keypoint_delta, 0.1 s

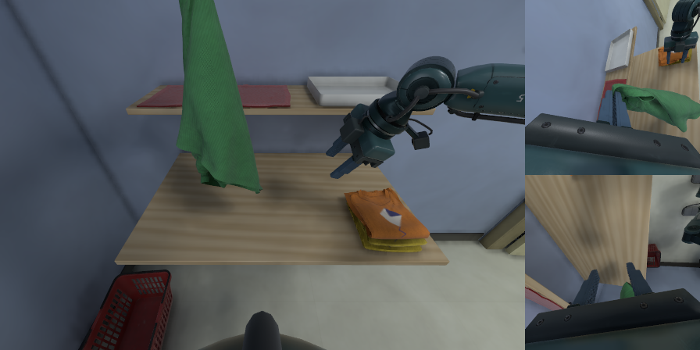R 163 260 379, -34 88 33, -1 35 -94, 49. L -114 -119 375, 59 46 66, -1 82 -57, 3. Base. Head 0 38. Camera 1355, 0 62 79, 100 0 0

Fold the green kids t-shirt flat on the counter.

R500500500 L500498499501494504501502499 B500500500 E500500
